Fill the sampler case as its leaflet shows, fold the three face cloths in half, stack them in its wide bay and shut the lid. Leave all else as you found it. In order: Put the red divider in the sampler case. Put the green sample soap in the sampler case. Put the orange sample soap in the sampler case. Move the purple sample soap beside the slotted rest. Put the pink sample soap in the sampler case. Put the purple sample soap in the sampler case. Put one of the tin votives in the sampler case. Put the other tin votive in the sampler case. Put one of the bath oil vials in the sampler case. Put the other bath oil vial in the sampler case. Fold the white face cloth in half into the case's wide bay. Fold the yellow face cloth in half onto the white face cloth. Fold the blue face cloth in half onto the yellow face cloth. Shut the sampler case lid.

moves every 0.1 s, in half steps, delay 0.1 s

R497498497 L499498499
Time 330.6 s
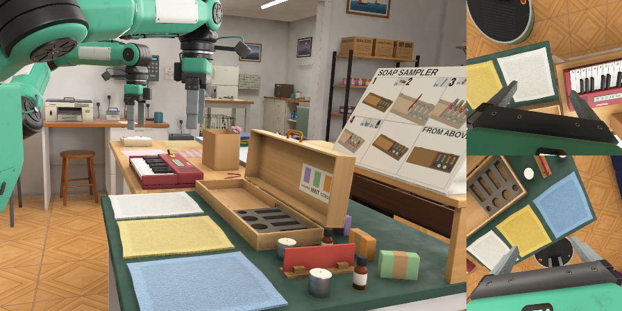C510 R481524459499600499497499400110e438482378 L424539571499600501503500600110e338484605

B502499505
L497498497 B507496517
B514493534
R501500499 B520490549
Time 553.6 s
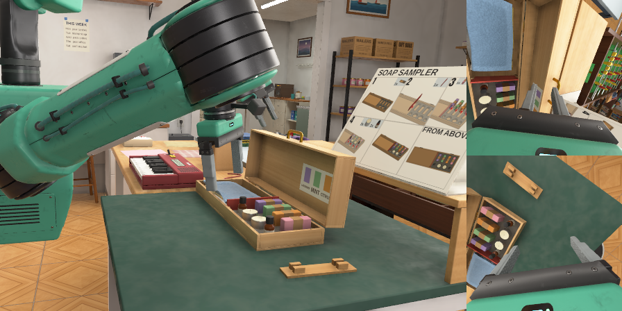C510 R497551449510599505462509408107e492495354 L533528557551584519579446529030e433506599

R495496463496488502500 L554492478501500496500
R496496483 L542504489501500496500
L531516498e516504485
L523524504
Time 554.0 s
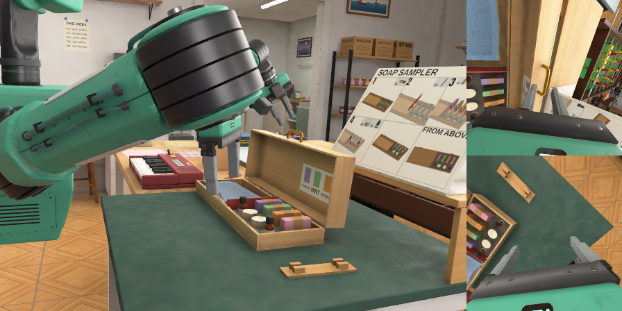C510 R496550444509599504467507406107e490497349 L542528554552583520578444529030e440506593

L519526509500500500497
L517530507
L516528506
L512520505
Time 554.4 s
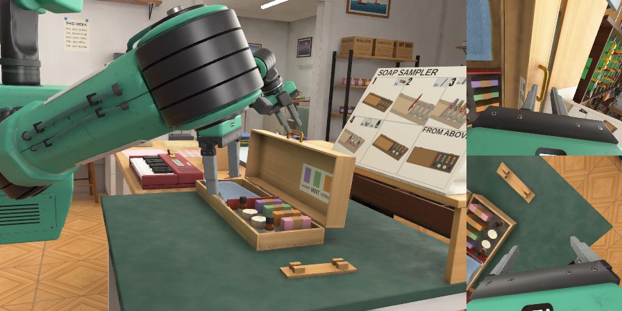C510 R497550444509599504467507406107e490497349 L547535555552583520578444529027e442509592

L504510504
L499504501
hold
hold
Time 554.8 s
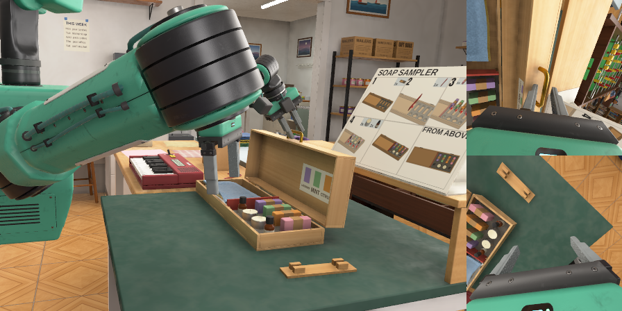C510 R497550444509599504467507406107e490497349 L548537556552583520578444529027e442510592

hold
hold
hold
R497498503 L497498503
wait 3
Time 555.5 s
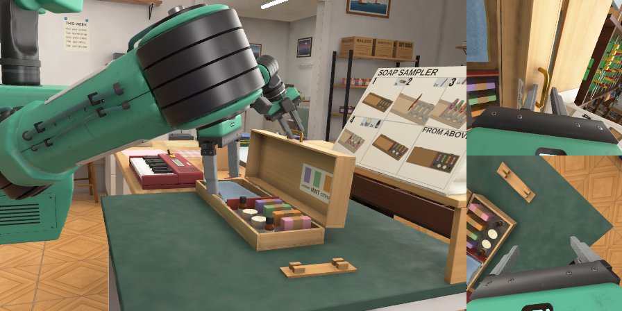C510 R496550445509599504467507406107e490497350 L548537556552583520578444529027e442510592

L497498500499500499497
hold
L497498500501500499497
L497498500
L497498500500500500497
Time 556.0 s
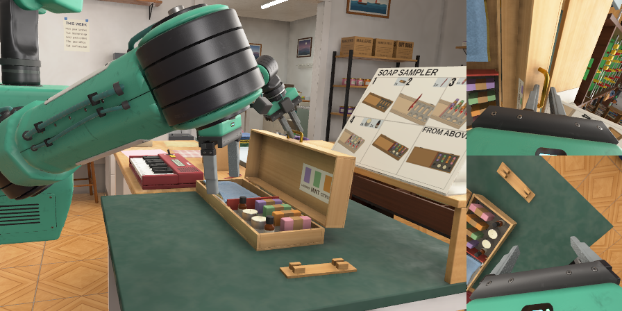C510 R496550445509599504467507406107e490497350 L548537556553582520577443529021e442510593

hold
L499498501500500500497
hold
L497498500500500500497
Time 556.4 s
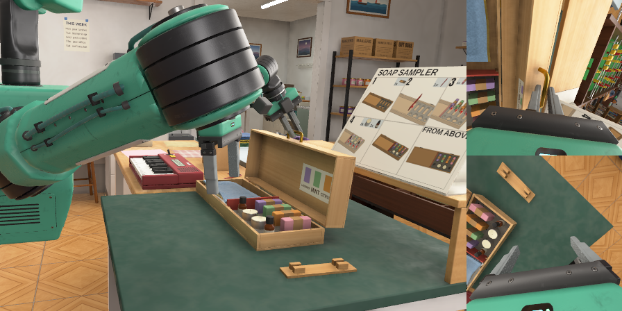C510 R496550445509599504467507406107e490497350 L548537556553583520577444529015e442511593

hold
L497498500500500500497
hold
L497498500500500500497
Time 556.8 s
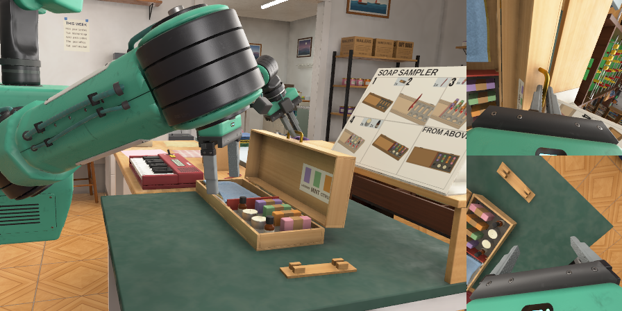C510 R496550445509599504467507406107e490497350 L548537556552583520578444529009e442511593

hold
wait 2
L496498499
L491496498
L487494497500500497500
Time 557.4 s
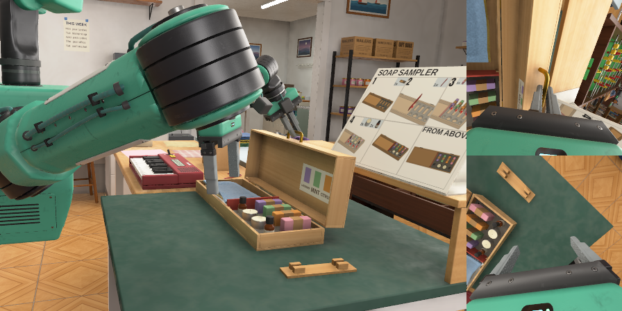C510 R497550445509599504467507406107e490497350 L548537556552583520578444528009e441510593

L481494494
L477494493500498497500
L473494492500498497500
L467494489500500497500
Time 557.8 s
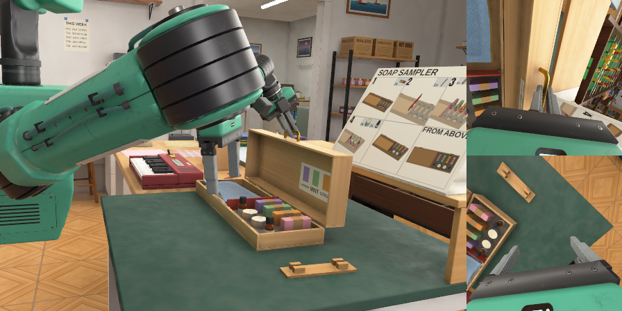C510 R496550445509599504467507406107e490497350 L544536555554582521577442528009e439510595

L464494487500500497500
L459496486501500496500
L457496486501500496500e481494515
L455500484501500496500
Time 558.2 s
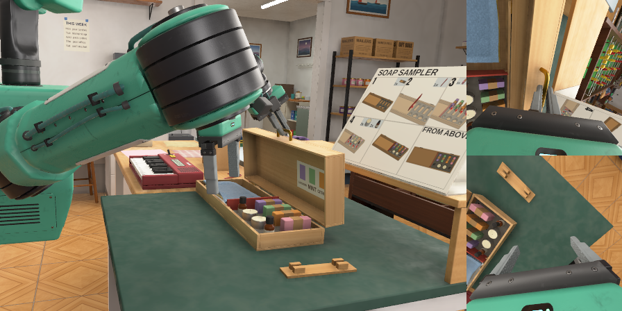C510 R496550445509599504467507406107e490497350 L537535552557580522575439527009e435509599

L455502484
L455504484500500497500
L458506484500500494500
L458508484
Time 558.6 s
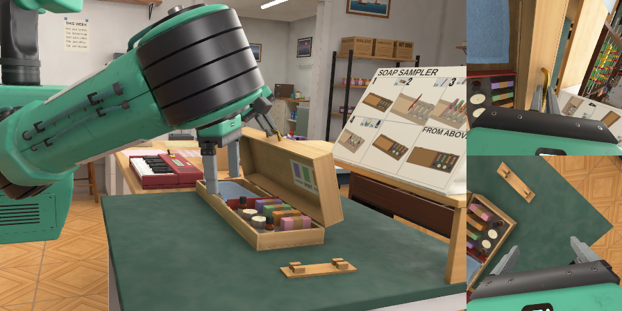C510 R496550445509599504467507406107e490497350 L528536548559577522573437527009e431510602

L458510484500500497500
L458512484501500496500
L458514484501500496500
L459516486501500496500e488500508
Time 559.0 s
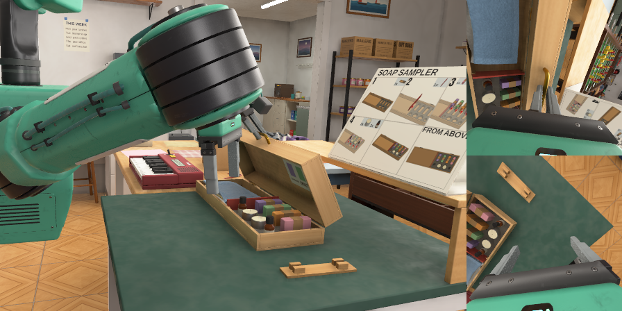C510 R496550445509599504467507406107e490497350 L519539545562575523570434526009e428511605

L461518484501500496500
L462520485501500496500
L462522485
L464524487500500497500
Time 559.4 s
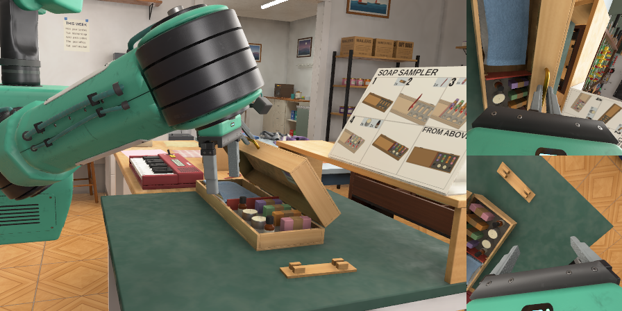C510 R496550445509599504467507406107e490497350 L511543542565572524568431525009e425512606

L465524485501500496500
L467526487501500496500
L468528488501500496500
L469530486501500496500
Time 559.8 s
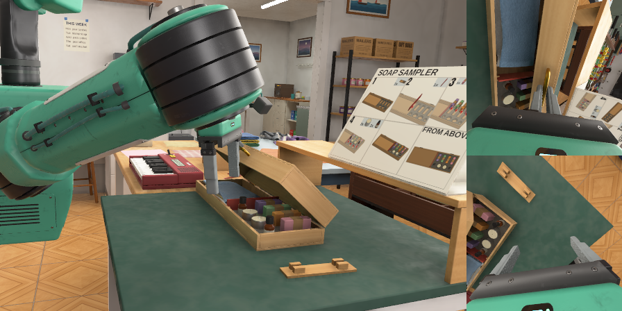C510 R496550445509599504467507406107e490497350 L503550539567570525565428525009e424515608

L471532488501500496500
L471534488
L472534489503502497500
L475536489501502496500
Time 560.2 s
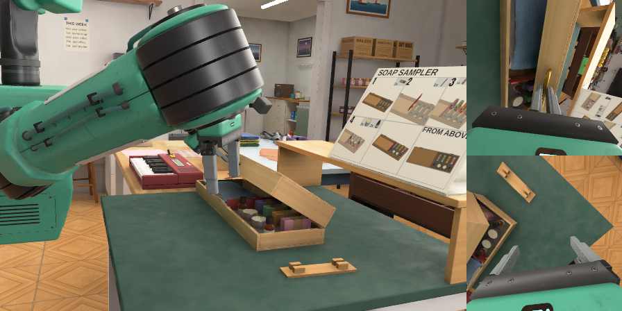C510 R496550445509599504467507406107e490497350 L498556537569568526563426524009e424519608

L477538490501500496500
L480538490501500496500e506518500
L481538491503500497500
L483538493503500497500
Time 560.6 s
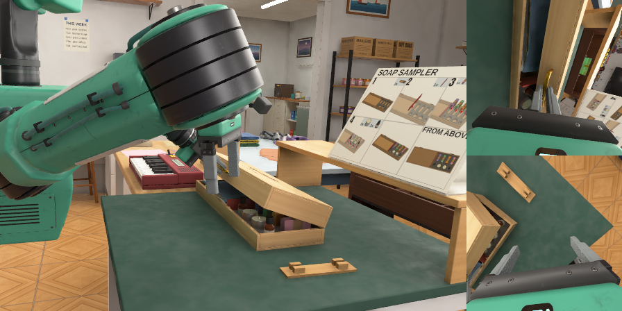C510 R496550445509599504467507406107e490497350 L493564535571565527560424523009e426523608

L483540493501502496500
L487540494501502496500
L488536495503500497500
L491530495503500497500
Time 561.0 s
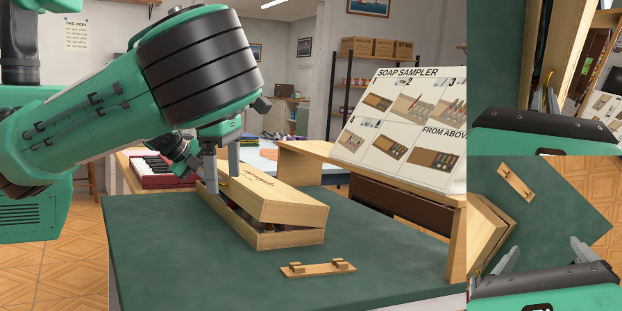C510 R496550445509599504467507406107e490497350 L490574534574562528558421522009e427529608

L493526496
L494522498501502499500
L496518496
L497512497501500499500
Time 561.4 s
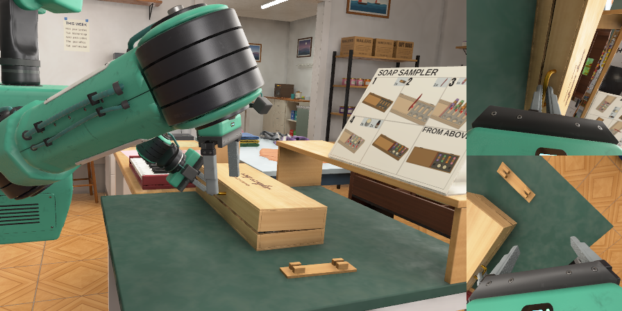C510 R496550445509599504467507406107e490497350 L489579534575560528556420522009e427533608

L499506499
hold
L499506499
hold
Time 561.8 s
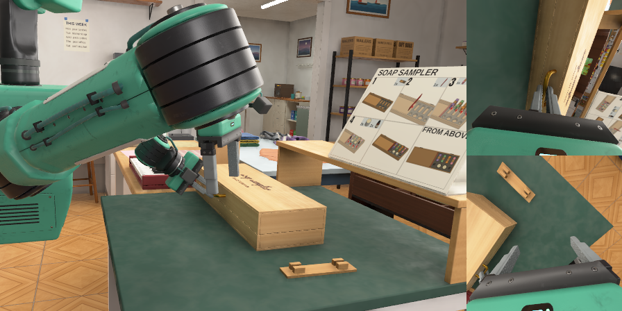C510 R496550445509599504467507406107e490497350 L489579534576559528555419521009e427534607

hold
L499506499500502503517
hold
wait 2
R497498500
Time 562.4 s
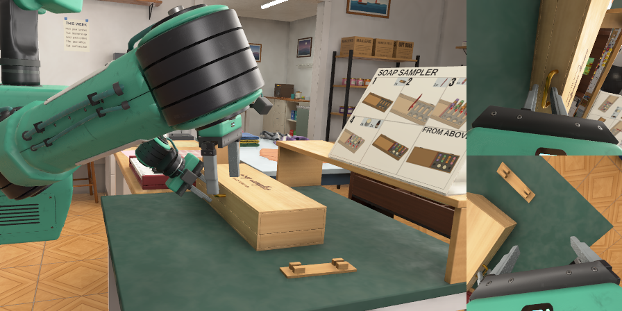C510 R496550445509599504467507406107e490497350 L489580534575560528556420521026e427534607

hold
hold
L491494498499500504500
L484490494498500509500e503482500
L475484492495500514500
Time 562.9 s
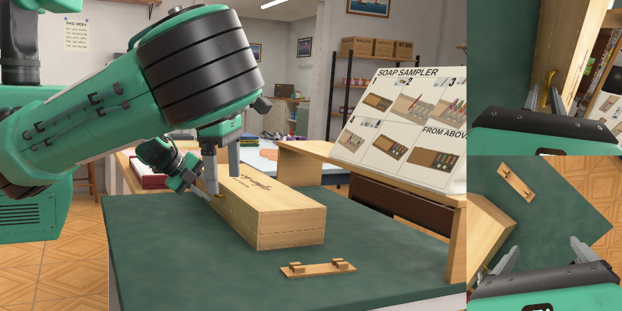C510 R497550445509599504467507406107e490497350 L487579533573563527559422522026e427532607

L471478490491500522505
L471472496490498526500
L476468500490498529509
L477464501489500530500
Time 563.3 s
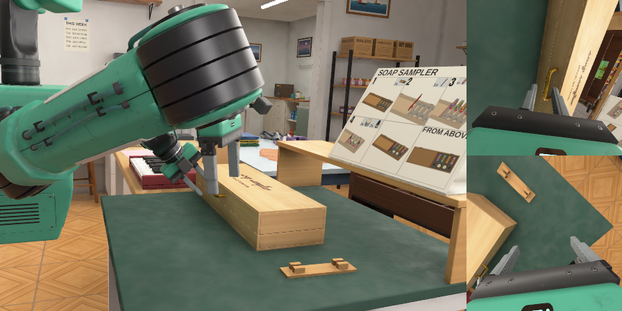C510 R496550445509599504467507406107e490497350 L482574532560576523572436527036e426526608

L476460503488500532507
L472460510488498529500
L466462521487496526512
L460462539489492522500
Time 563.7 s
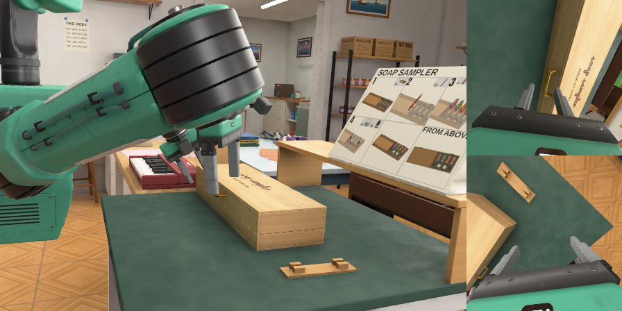C510 R497550445509599504467507406107e490497350 L475565535540590515584457534055e420520611

L453464557490486518513
L449466564490484515500e417492536
L447466566490484515512e411490534
L449466567491482513500
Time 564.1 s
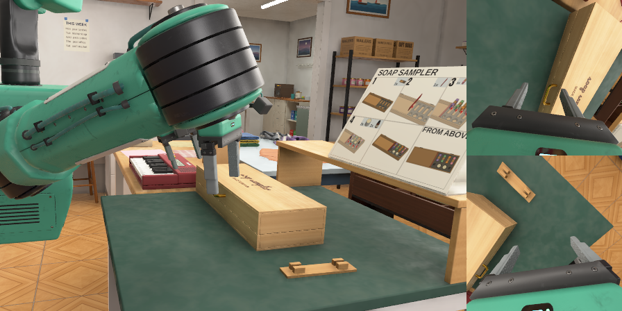C510 R496550445509599504467507406107e490497350 L466558547529595512584469545080e402518619

L449466567491482513512
L449466567491484513500
L447466566491484513513
L449466564491484513500
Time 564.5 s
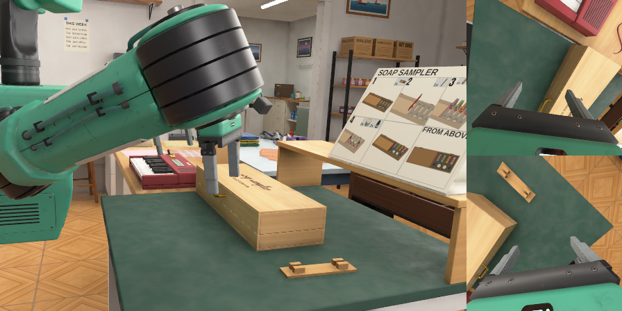C510 R496550445509599504467507406107e490497350 L455551561519598508580480557105e384519623

L451466561491484513505
L459472549492486512500
L472480534495490509500
L485490516
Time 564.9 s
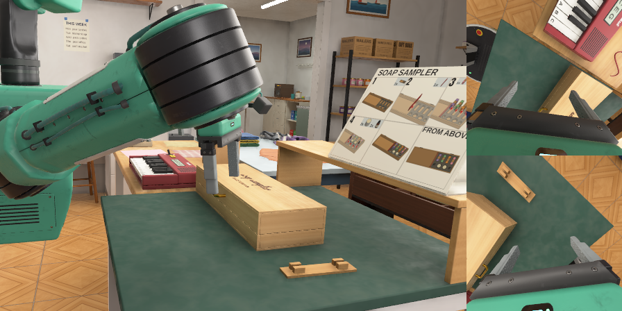C510 R496550445509599504467507406107e490497350 L446545572510600503574491566110e372521624

L496496504
hold
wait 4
L500500497
hold
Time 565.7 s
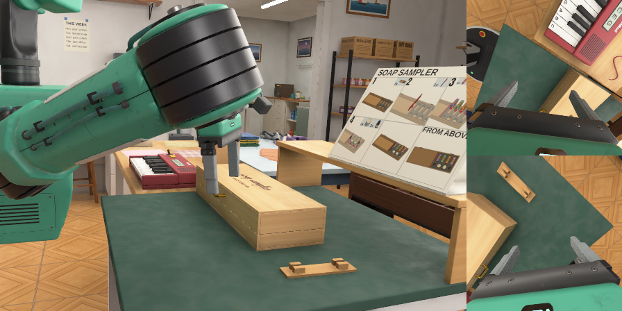C510 R496550445509599504467507406107e490497350 L446545573509600503574491566110e371521624

hold
hold
hold
hold
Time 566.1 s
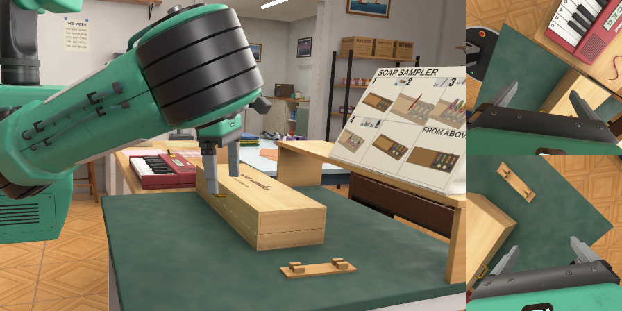C510 R496550445509599504467507406107e490497350 L446545573509600503574491566110e371521624

hold
hold
hold
hold
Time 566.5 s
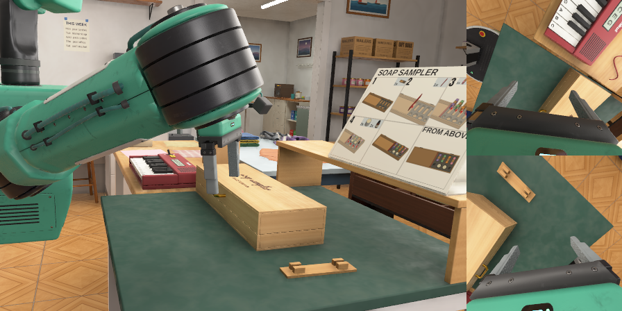C510 R496550445509599504467507406107e490497350 L446545573509600503574491566110e371521624

done
